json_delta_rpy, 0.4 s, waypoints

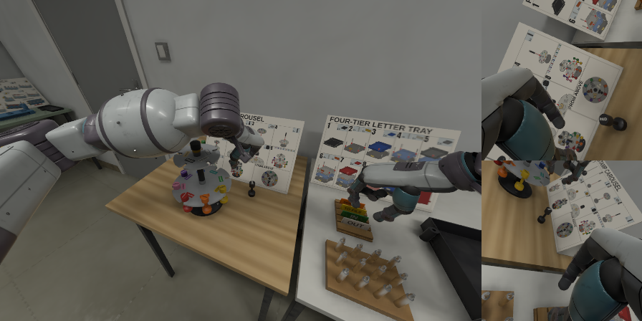R 622 -163 168, 10 -5 -99, 50 87 1, 16, tips 21 33 153, 23 83 154, 9 55 93. L 674 205 182, 18 36 -92, -90 44 -1, 20, tips 22 -30 153, 23 -85 155, 8 -54 93. Base. Head 22 35. Camera 257 33 498, 76 31 -57, 38 -92 0

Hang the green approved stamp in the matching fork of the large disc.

{"right": {"position": {"x": -0.7, "y": 0.2, "z": 0.4}, "rotation": {"roll": 0.1, "pitch": 0.0, "yaw": 0.0}, "thumb": {"thumb_x": 0.2, "thumb_y": -0.1, "thumb_z": 0.0}, "index": {"index_x": 0.0, "index_y": -0.1, "index_z": 0.0}, "middle": {"middle_x": -0.1, "middle_y": 0.3, "middle_z": -0.7}}, "left": {"position": {"x": 87.1, "y": 9.7, "z": 49.9}, "rotation": {"roll": 3.3, "pitch": -1.7, "yaw": -8.0}, "grip": 0.17, "thumb": {"thumb_x": -0.1, "thumb_y": 0.3, "thumb_z": -0.7}, "index": {"index_x": -0.2, "index_y": -0.3, "index_z": 0.0}, "middle": {"middle_x": -0.1, "middle_y": 0.0, "middle_z": 0.1}}, "base": {"forward": -0.1, "left": -0.1, "turn_left": 0.0}}
